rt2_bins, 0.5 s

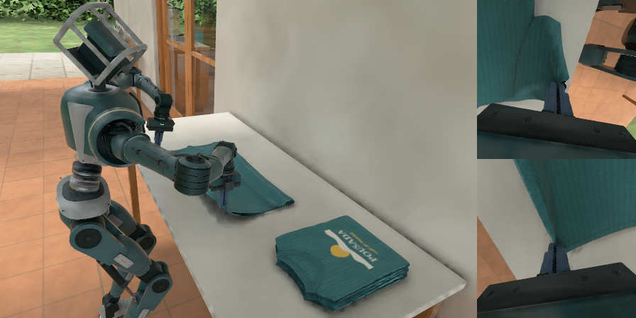R 360 -301 78, -3 -1 -100, 100 0 -3, 3. L 260 195 118, -19 0 -98, -98 0 19, 3. Base. Camera -80 -1186 757, 44 78 -45, 89 -46 6

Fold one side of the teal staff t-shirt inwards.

0 137 129 141 129 139 128 253 154 128 157 127 123 128 255 128 128 128
